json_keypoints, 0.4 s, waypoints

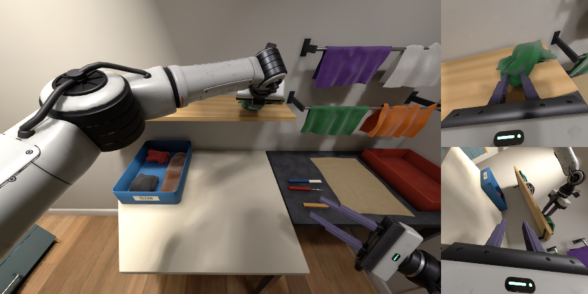R 377 -278 185, 67 74 0, 37 -34 87, 45. L 702 -126 361, 79 -10 -60, -13 -99 0, 35. Base. Head 0 38. Camera 156 0 576, 79 0 -61, 0 -100 0
{"right": {"points": [296.3, -366.6, 184.9, 365.3, -267.0, 157.3, 389.2, -289.1, 213.6]}, "left": {"points": [606.7, -114.0, 432.6, 698.4, -153.7, 360.7, 705.5, -99.1, 360.7]}, "base": [0.0, 0.0, 0.000], "head": [-0.002, 0.659]}

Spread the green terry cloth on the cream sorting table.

{"right": {"points": [296.5, -366.0, 185.5, 365.7, -266.7, 157.4, 389.7, -288.8, 213.6]}, "left": {"points": [607.3, -114.0, 428.4, 698.6, -153.7, 355.9, 705.7, -99.0, 355.9]}}
